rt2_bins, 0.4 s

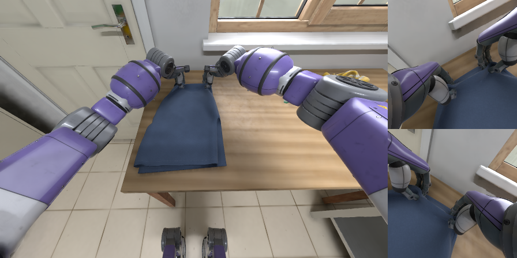R 726 -61 818, 5 18 -98, 98 18 9, 5, tips 17 44 119, 21 61 123, 4 66 123, -13 68 122. L 721 56 818, 8 -18 -98, -100 3 -8, 4, tips 17 -45 119, 20 -62 123, 4 -66 124, -12 -67 122. Base. Head 0 54. Camera 182 0 1214, 58 0 -81, 0 -100 0

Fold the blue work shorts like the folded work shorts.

0 125 127 128 128 128 128 255 128 130 128 128 125 128 128 125 128 128 124 128 125 128 128 128 128 128 255 128 128 129 128 129 128 128 131 128 128 131 127 128 128 128 128 128
